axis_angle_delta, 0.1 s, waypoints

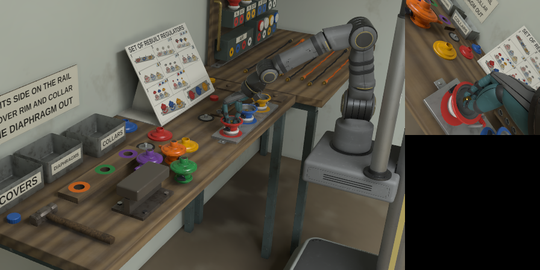R 438 198 57, 0 0 -100, 99 14 0, 4, tips 12 29 105, 20 46 106, 4 46 105. Base. Camera -238 1887 850, 38 -82 -42, -90 -44 4

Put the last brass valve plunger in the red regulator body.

position: 0.0 -0.1 -0.1; rotation: 0.48 -0.31 -0.82 0.3; gripper: 0.0; thumb: 0.2 1.3 -0.4; index: -0.2 -0.8 -0.3; middle: 0.0 -0.5 -0.2
base: 0.0 -0.1 0.0
